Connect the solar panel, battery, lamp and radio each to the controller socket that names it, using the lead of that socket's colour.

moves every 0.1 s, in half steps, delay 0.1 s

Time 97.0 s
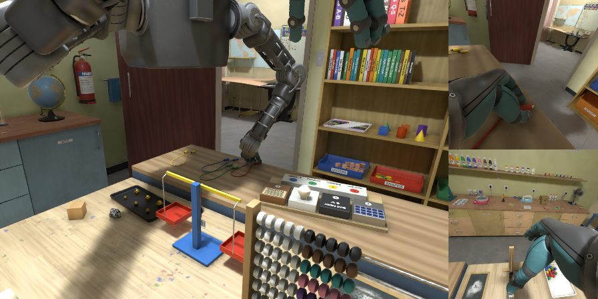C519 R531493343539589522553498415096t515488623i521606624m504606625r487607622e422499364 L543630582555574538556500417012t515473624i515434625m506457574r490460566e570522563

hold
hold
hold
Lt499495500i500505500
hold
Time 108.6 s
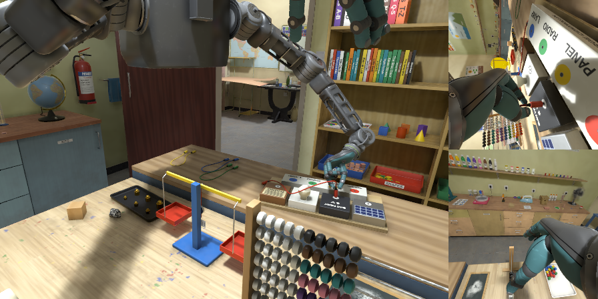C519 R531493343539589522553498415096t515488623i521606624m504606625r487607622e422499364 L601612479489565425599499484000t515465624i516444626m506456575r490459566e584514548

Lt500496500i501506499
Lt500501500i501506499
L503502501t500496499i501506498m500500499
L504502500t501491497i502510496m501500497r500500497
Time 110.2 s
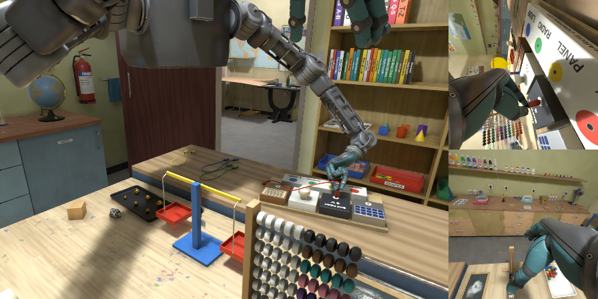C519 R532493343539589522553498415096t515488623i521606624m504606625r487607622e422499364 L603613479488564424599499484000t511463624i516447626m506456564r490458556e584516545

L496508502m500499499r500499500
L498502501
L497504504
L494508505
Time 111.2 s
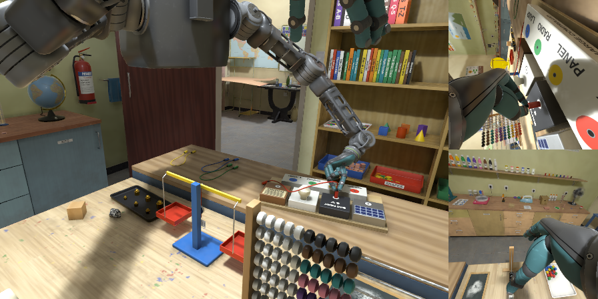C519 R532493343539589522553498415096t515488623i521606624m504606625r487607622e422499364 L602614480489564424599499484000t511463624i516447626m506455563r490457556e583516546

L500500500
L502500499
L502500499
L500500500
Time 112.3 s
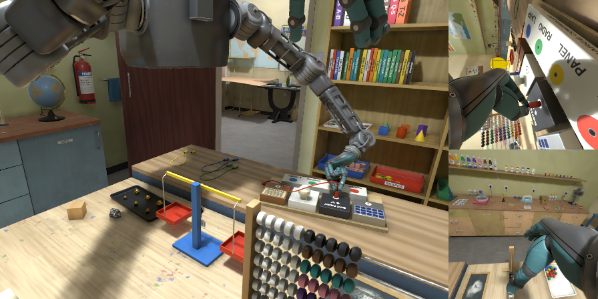C519 R531493343539589522553498415096t515488623i521606624m504606625r487607622e422499364 L602614479489565425599499484000t513464624i516446625m506455565r490458558e584515546

Lt501508500m500500506r500501505
Lt501503500m500499503
Li500499500
Lm500500501
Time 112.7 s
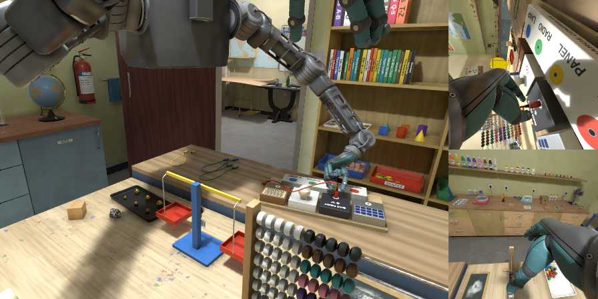C519 R531493343539589522553498415096t515488623i521606624m504606625r487607622e422499364 L602614479489565425599499484013t515473625i515434626m507456574r490460566e584515546

L502494504
L503486510
L505474520
L507466528503498501500
L499458538505496502500
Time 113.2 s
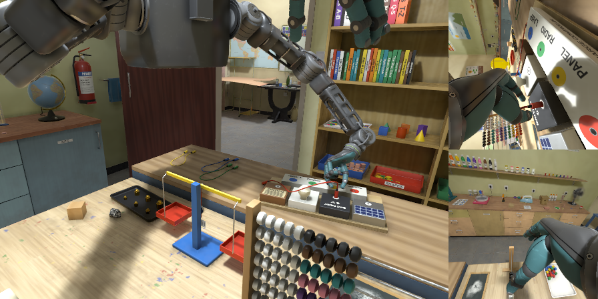C519 R531493343539589522553498415096t515488623i521606624m504606625r487607622e422499364 L603611481489565425599498484013t515473625i515434626m507456574r490460566e584513549

L489456550508492503500
L473458567513486504500
L461460578520478508500
L450462588525474510500
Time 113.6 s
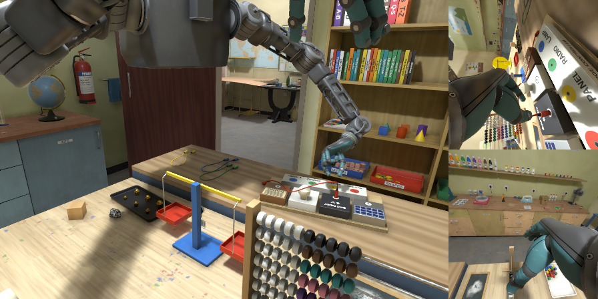C519 R531493343539589522553498415096t515488623i521606624m504606625r487607622e422499364 L601603491492569428599501490013t515473625i515434626m507456574r490460566e584503561

L446462589526474512500
L445462590526474512500
L446462589525474510500t499500500
L446462592525472510500
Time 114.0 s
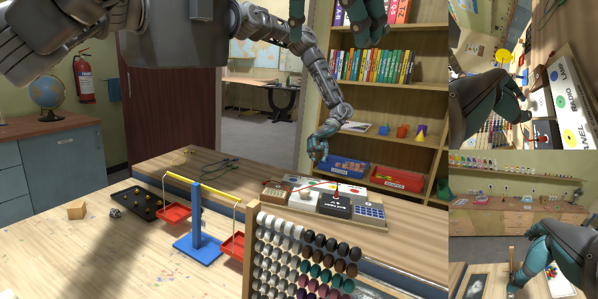C519 R531493343539589523553498415096t515488623i521606624m504606625r487607622e422499364 L591596509499580441599508509013t515473625i515434626m507456574r490460566e581485575

L446462589526472512500
L446468581528472511500
L446474567528472511500e474436520
L445490543530470512500e479456515
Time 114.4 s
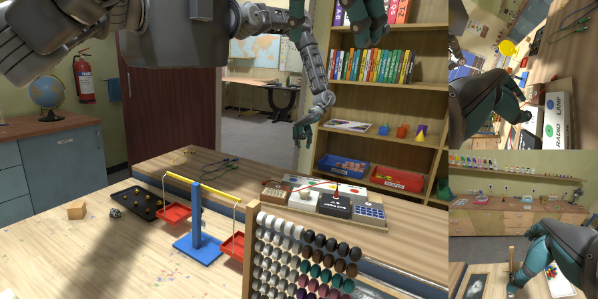C519 R531493343539589523553498415096t515488623i521606624m504606625r487607622e422499364 L581589527504590457595511530013t515473625i515434626m507456574r490460566e575468582

L445504516534466514500
L444520486537464515500
L445532470538462514500
L445538461538460514500
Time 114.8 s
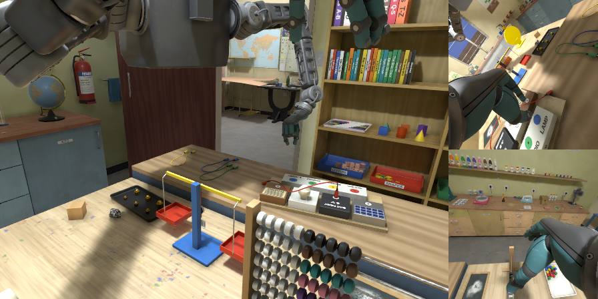C519 R531493343539589522553498415096t515488623i521606624m504606625r487607622e422499364 L570589533503598479584509553013t515473625i515434626m507456574r490460566e573462583

L447542462538460514500
L449554461538462514500
L453566463536464513500
L456576466530466512500
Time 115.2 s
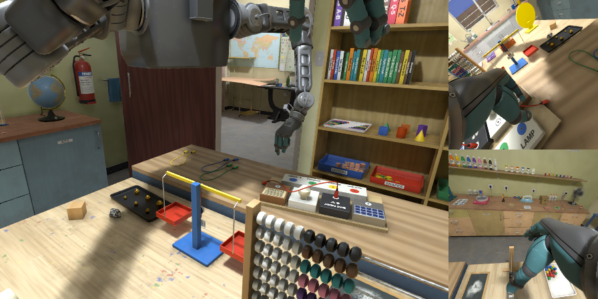C519 R531493343539589522553498415096t515488623i521606624m504606625r487607622e422499364 L559598526495600506567499574013t515473625i515434626m507456574r490460566e577471580

L462578474527470509500
L472564480521478507500
L483544488515486504500
L493522495507492501500
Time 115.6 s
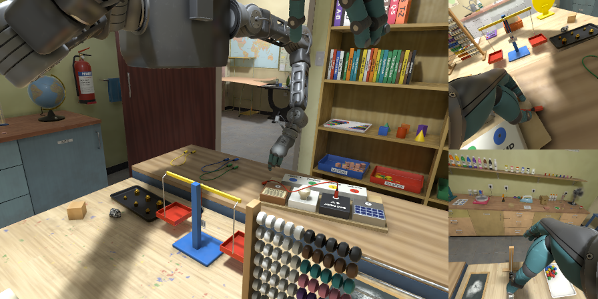C519 R531493343539589522553498415096t515488623i521606624m504606625r487607622e422499364 L550613521485596522551488585013t515473625i515434626m507456574r490460566e578488577

hold
L500500500500500500500
hold
hold
L496514504
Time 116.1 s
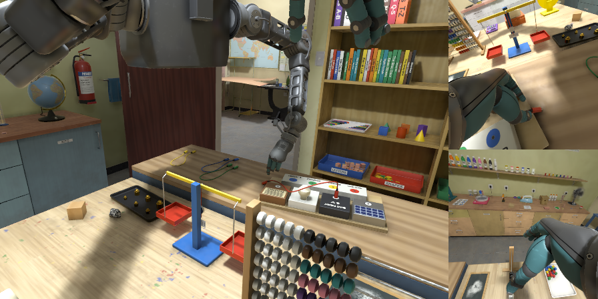C519 R531493343539589522553498415096t515488623i521606624m504606625r487607622e422499364 L549616521484595525549486586013t515473625i515434626m507456574r490460566e577492577

L488528508
L481546512501502502500
L481552512
L487550509
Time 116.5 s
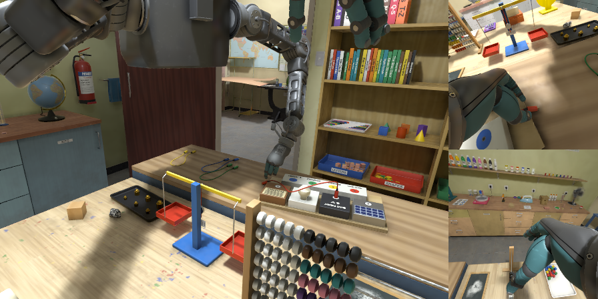C519 R531493343539589522553498415096t515488623i521606624m504606625r487607622e422499364 L547622522484595525549486586013t515473625i515434626m507456574r490460566e577496576

L494538505
L498526501
L500516500
L500508500
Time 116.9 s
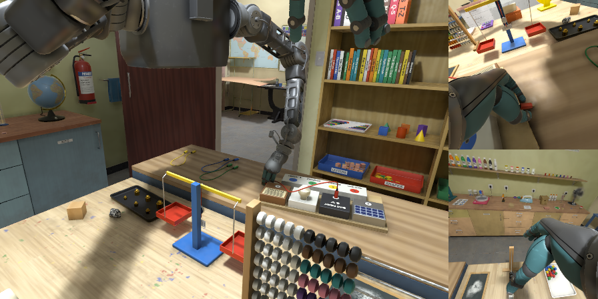C519 R531493343539589522553498415096t515488623i521606624m504606625r487607622e422499364 L546629523483595525550486586013t515473625i515434626m507456574r490460566e575503575

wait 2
L500500500
hold
Lt500494500i500506500
hold
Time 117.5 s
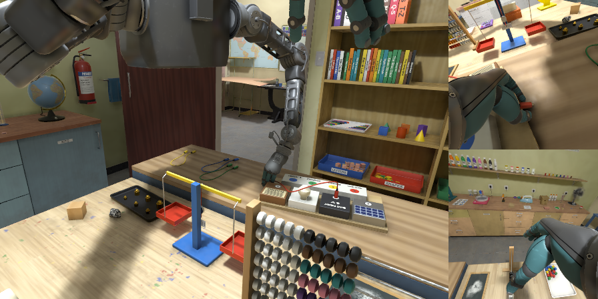C519 R531493343539589522553498415096t515488623i521606624m504606625r487607622e422499364 L546630523484595525550486586013t515473625i515434626m507456574r490460566e575503574

Lt500494500i500506500
Lt500494500i501506500
Lt500495500i501506500
Lt500498499i500503499
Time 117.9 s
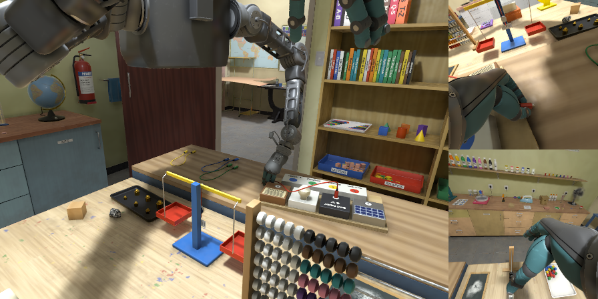C519 R531493343539589522553498415096t515488623i521606624m504606625r487607622e422499364 L546630523484595525550486586003t515466625i516441626m507456574r490460566e575503574

Lt501490497i502511497m500500499r500500499
Lt502483494i503517494m500500497r500500497
Lt502479493i503520492
Lm500500497r500500497
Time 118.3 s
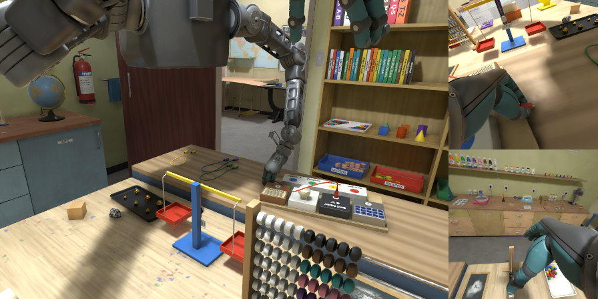C519 R531493343539589522553498415096t515488623i521606624m504606625r487607622e422499364 L546630523484595525550486586001t515465625i516442626m507456572r490460564e575503574

Lm500500497r500500497
Lm500500497
Lm500500497r500500497
hold
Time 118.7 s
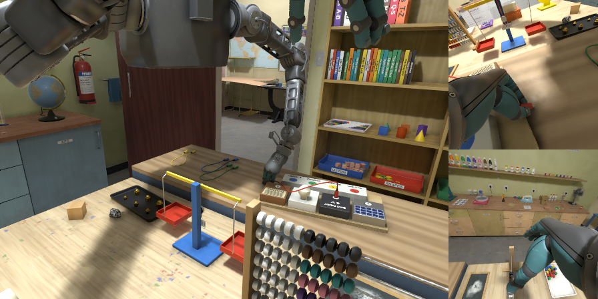C519 R531493343539589522553498415096t515488623i521606624m504606625r487607622e422499364 L546630523484595525550486586001t515465625i516443626m507456569r490460561e575503574

Lm500500497r500499497
hold
hold
L500496500m500500497r500499498
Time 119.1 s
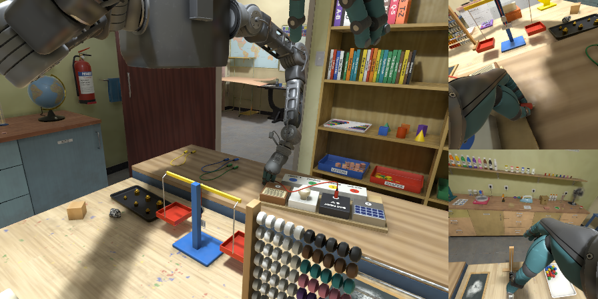C519 R531493343539589522553498415096t515488623i521606624m504606625r487607622e422499364 L546630523484595525550486586001t514465625i516443626m507456566r490459558e575503574

L500490500
L505476497499502498500
L512462496496502497500
L524444490494504496500
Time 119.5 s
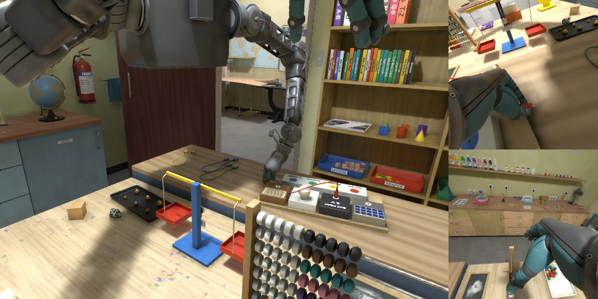C519 R531493343539589522553498415096t515488623i521606624m504606625r487607622e422499364 L546627523484596525550486585001t514465625i516443626m507456563r490458556e575502575

L535432485490508494500
L553428476486512489500
L565432470481514489500
L577440466478516487500
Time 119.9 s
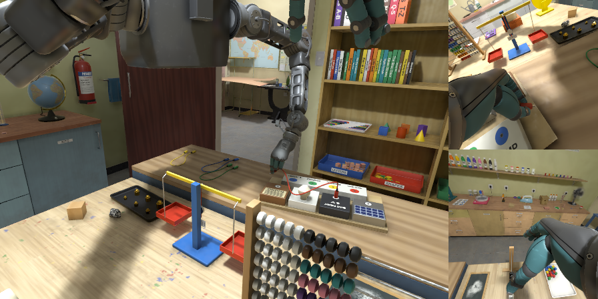C519 R531493343539589522553498415096t515488623i521606624m504606625r487607622e422499364 L555614519491598518554489583001t514465625i516443626m507456563r490458556e578490577

L582448463477516485500
L584452462477518485500
L586454461476518483500
L589458462474518484500
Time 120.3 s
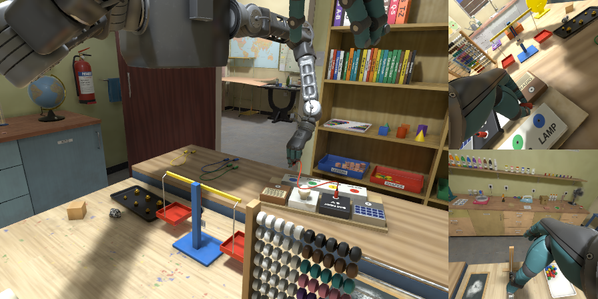C519 R531493343539589522553498415096t515488623i521606624m504606625r487607622e422499364 L571603511502600503563497577001t514465625i516443626m507456563r490458556e579482578

L589464467473520482500
L591476468470522481500
L592492470469524478500
L594510473466528477500
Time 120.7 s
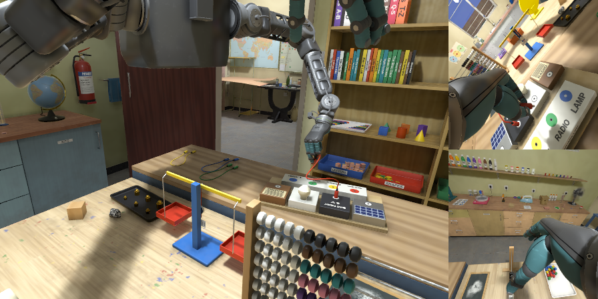C519 R531493343539589522553498415096t515488623i521606624m504606625r487607622e422499364 L590596504513598483573502568001t514465625i516443626m507456563r490458556e579479577

L596522477462530474500
L597532478462530474500
L595540479465528475500
L589550478468524476500
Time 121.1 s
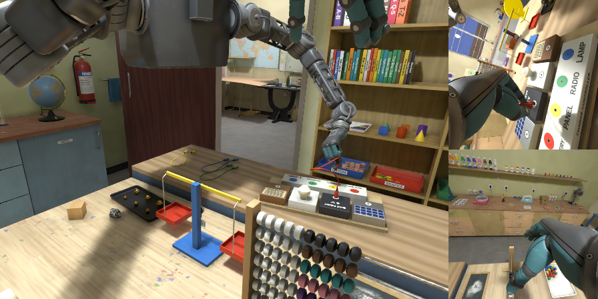C519 R531493343539589522553498415096t515488623i521606624m504606625r487607622e422499364 L609600498523587455586504551001t514465625i516443626m507456563r490458556e580491574

L580554480471522479500
L561552487479516484500
L543544492486510489500
L523534497495506494500
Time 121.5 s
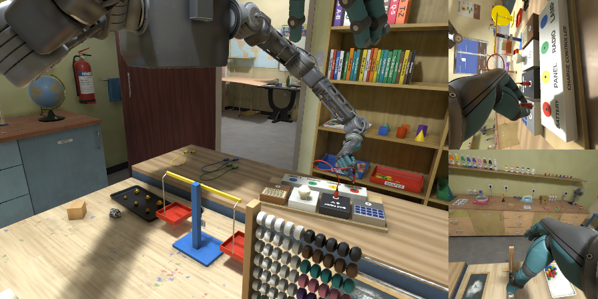C519 R531493343539589522553498415096t515488623i521606624m504606625r487607622e422499364 L623610493525574437592501538001t514465625i516443626m507456563r490458556e579510563

L509522500498502496500
L503510501
hold
hold
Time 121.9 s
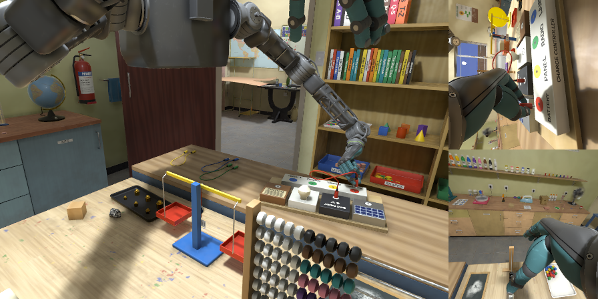C519 R531493343539589522553498415096t515488623i521606624m504606625r487607622e422499364 L625614493525572435593500536001t514465625i516443626m507456563r490458556e578516557

L500500500
hold
hold
hold
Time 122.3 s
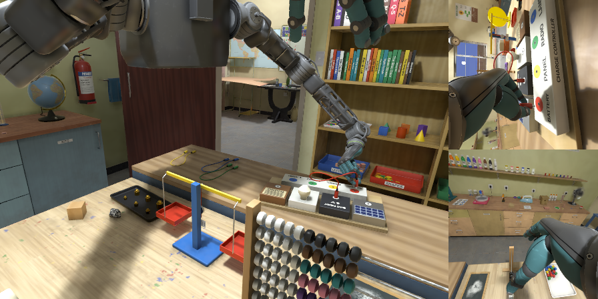C519 R531493343539589522553498415096t515488623i521606624m504606625r487607622e422499364 L625614493525572435593500537001t514465625i516443626m507456563r490458556e578516557

hold
L500504500502500508500
L500508500504500513500
L501510497504500513500
L502508499
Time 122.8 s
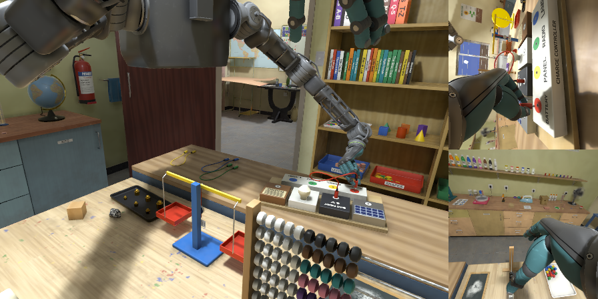C519 R531493343539589522553498415096t515488623i521606624m504606625r487607622e422499364 L625615493521574437593505537001t514465625i516443626m507456563r490458556e579518555

L500506500502500504500
hold
L500500500
hold
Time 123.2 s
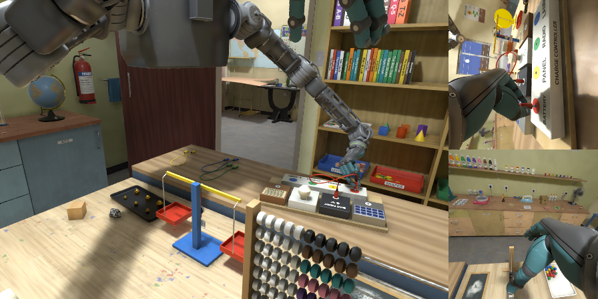C519 R531493343539589522553498415096t515488623i521606624m504606625r487607622e422499364 L625616493519576437593507537001t514465625i516443626m507456563r490458556e579519552

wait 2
L498502501
L499504503
L499504503
L500506500
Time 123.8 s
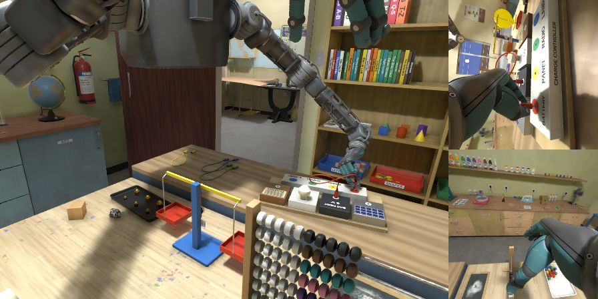C519 R531493343539589522553498415096t515488623i521606624m504606625r487607622e422499364 L625616494519576437593507537001t514465625i516443626m507456563r490458556e579519552

L499508498
L497510499
L496510502
hold
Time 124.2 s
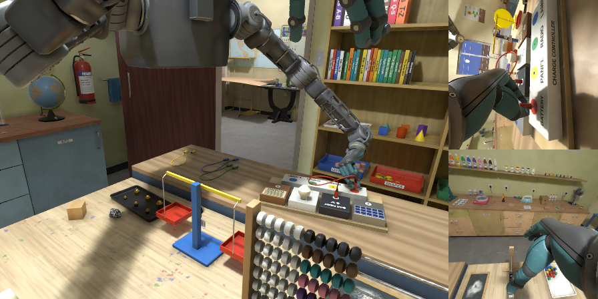C519 R531493343539589522553498415096t515488623i521606624m504606625r487607622e422499364 L625617493519575437593507537001t513465625i516443626m507456563r490458556e579520551

L496508502
hold
hold
hold
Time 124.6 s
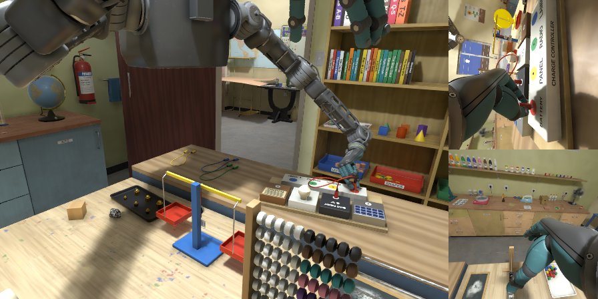C519 R531493343539589522553498415096t515488623i521606624m504606625r487607622e422499364 L624618493519575437593507537000t511464624i516442626m507456563r490458556e578521551

L500508500
L501510502
hold
L501508502
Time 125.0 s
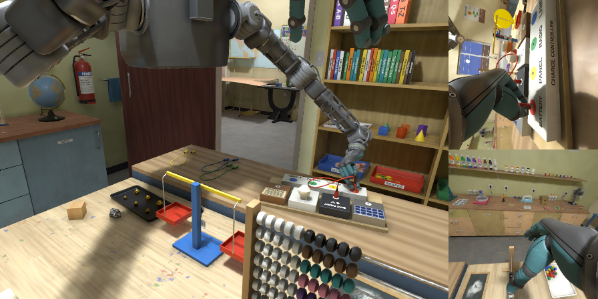C519 R531493343539589522553498415096t515488623i521606624m504606625r487607622e422499364 L625618493519575437593507537000t511464624i516442626m507456563r490458556e578521550

hold
hold
hold
hold
Lt505483494m500499500r500499500
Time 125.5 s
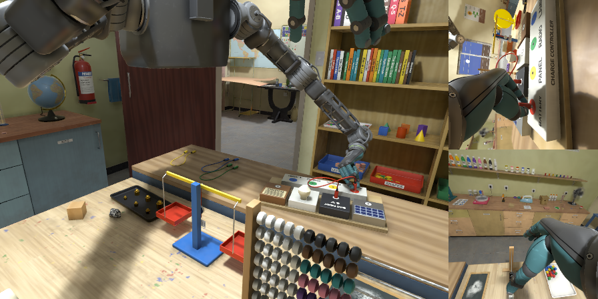C519 R531493343539589522553498415096t515488623i521606624m504606625r487607622e422499364 L625618493519575437593507536000t511463624i516441626m507456563r490458556e578521550

L498506501t505489496i502513495m500500502r500500502
Lt504501499i500501498m499501507r500501506
Lt504508500i500494499m499501509r500501507
Lt504508501i500493500m500500507r500500507
Lt502507501i499494500m500500505r500501506
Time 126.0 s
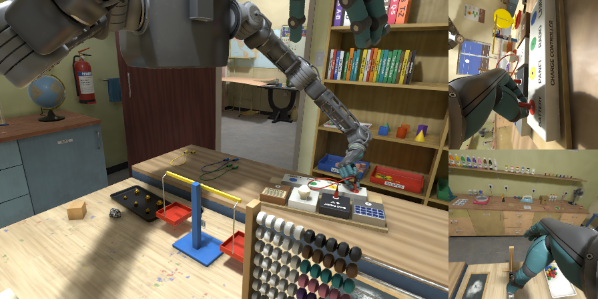C519 R531493343539589522553498415096t515488623i521606624m504606625r487607622e422499364 L625619494519576437593507537003t513466624i516439625m506457569r490459561e578521550

Lt500503500i499497500m500500502r500501505
Li499500500r500501504
L500498500
L500494500499500498500t500499500
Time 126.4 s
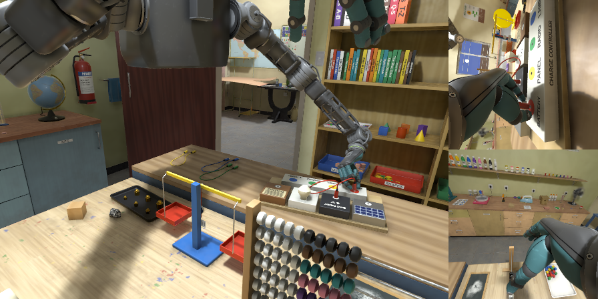C519 R531493343539589522553498415096t515488623i521606624m504606625r487607622e422499364 L625619494519576437593507537012t515472624i515434625m506456574r490460568e578521549

L500486500498500496500r500500499
L499476498498500492500r500500498
L498468496497500490500
L497470495497500490500
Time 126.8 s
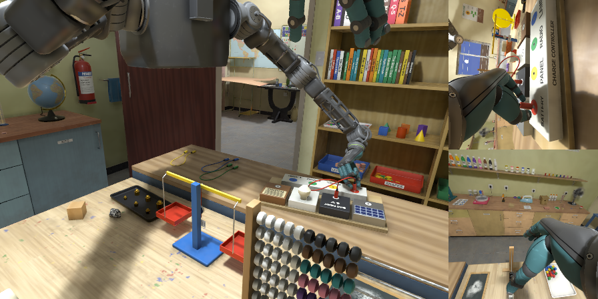C519 R531493343539589522553498415096t515488623i521606624m504606625r487607622e422499364 L624616493521575437593505537011t515471624i515434625m506456574r490460568e578519554

L495478494499500494500r500500499
L495488494
L498496496499500498500
L500500500
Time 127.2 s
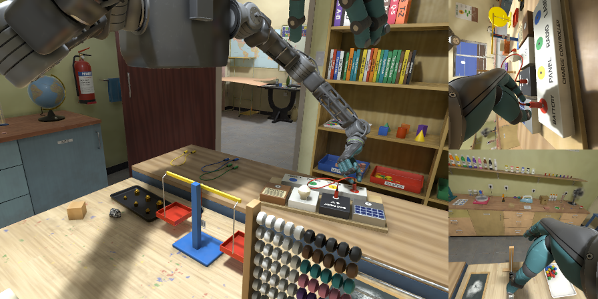C519 R531493343539589522553498415096t515488623i521606624m504606625r487607622e422499364 L624612492525573436593500537011t515471624i515435625m506456574r490460566e579514560

hold
Li500501500
L498500501t500496500i501505500
L496500500
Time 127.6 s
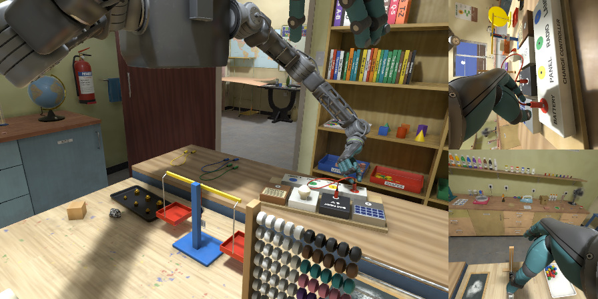C519 R531493343539589522553498415096t515488623i521606624m504606625r487607622e422499364 L624611492525573436593500537011t515471624i515435625m506456574r490460566e579514560

L494500501t500496500i501505500
Lt500496500i500505500
Li500505500
L499500498t499496500i500505500
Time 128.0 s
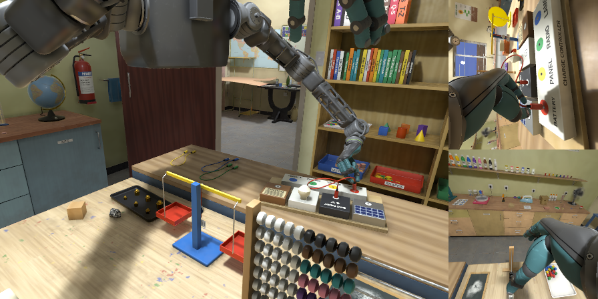C519 R531493343539589522553498415096t515488623i521606624m504606625r487607622e422499364 L623611492526573436593500537002t515466624i516441626m506456574r490460566e578513561

Lt500496500i501505500
Lt500496500i501505500
Lt500496500i501506499
Lt500497499i500504498
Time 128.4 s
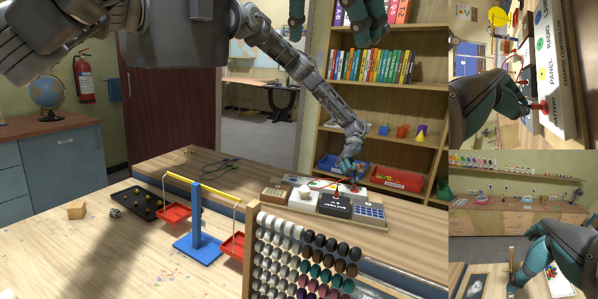C519 R531493343539589522553498415096t515488623i521606624m504606625r487607622e422499364 L623611492525573436593500537000t515463625i516446626m506456574r490460566e578513561

Lt501492498i501509497m500500499r500500499
Lt501488496i502513495m500500497r500500497
L502502499i502513496
L503502501m500500497r500500497
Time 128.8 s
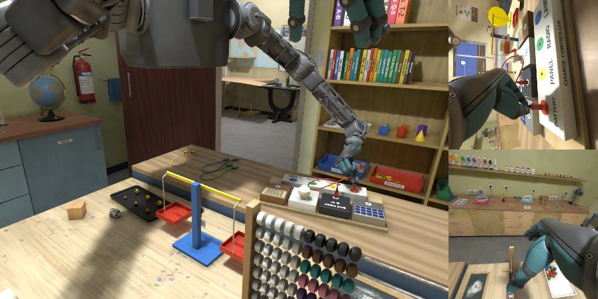C519 R531493343539589522553498415096t515488623i521606624m504606625r487607622e422499364 L623611492525573436593500537000t515463625i516447626m506456572r490460564e578513561

L506502504t501487496i502513495m500500497r500500497
L510502506i503514495m500500497
L510504506m500500497r500500497
L507508505i502514495m500500497r500499497
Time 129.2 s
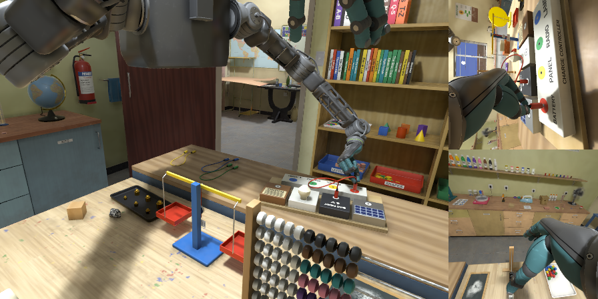C519 R531493343539589522553498415096t515488623i521606624m504606625r487607622e422499364 L624611493525572436593500537000t515463625i517447626m506456568r490460561e579514560

L503512505t501486495m500500497
L497516504m500500497r500499498
L495518503m500500497r500499498
L492520502m500499498
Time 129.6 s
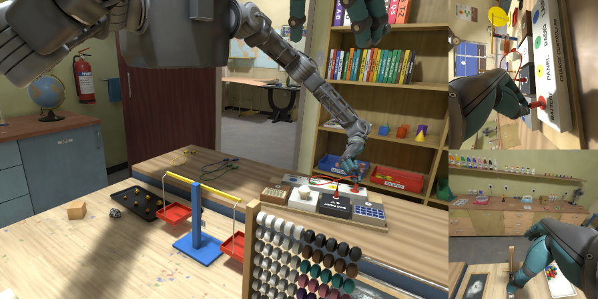C519 R532493343539589522553498415096t515488623i521606624m504606625r487607622e422499364 L626612493526572436593500537000t514463625i516448626m506456565r490459558e579515559

L492520502
L492520502m500499499r500499499
hold
Lt506490498i502509497
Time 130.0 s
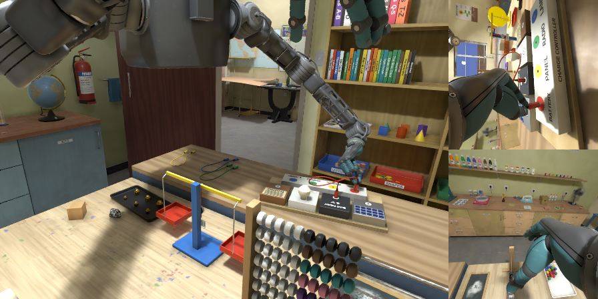C519 R532493343539589522553498415096t515488623i521606624m504606625r487607622e422499364 L625613493526572435593500537000t509463624i516448626m506455563r490458556e578516558

Lm500500502r500500502
hold
Lt506489497i501510496m500501503r500501502
Lt506488497i501512496
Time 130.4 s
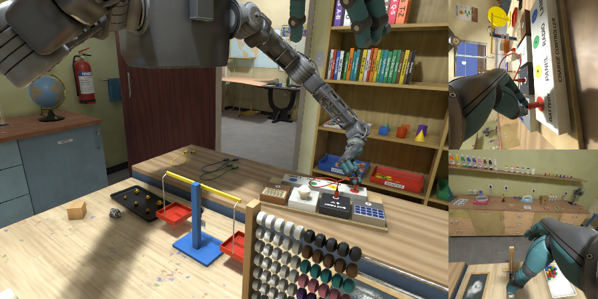C519 R532493343539589522553498415096t515488623i521606624m504606625r487607622e422499364 L625613493525572435593500537000t510463625i517448626m506455564r490457558e578516558

Lt506487496i502513495m501500500
L495510503t506486496i502514495m500499499r500499499
L495508503
L496506504m500500498r500499498
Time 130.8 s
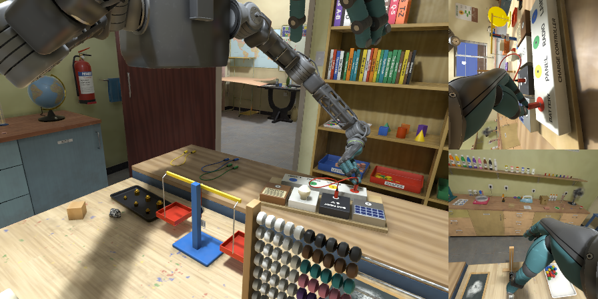C519 R532493343539589522553498415096t515488623i521606624m504606625r487607622e422499364 L625613493525572435593500537000t510462624i516448626m507455565r490458558e578516558

L495506507
L495508507t506489497i502510496
L495512507t506490497i502509497m500500501r500501501
L496514504m500500503r500501502
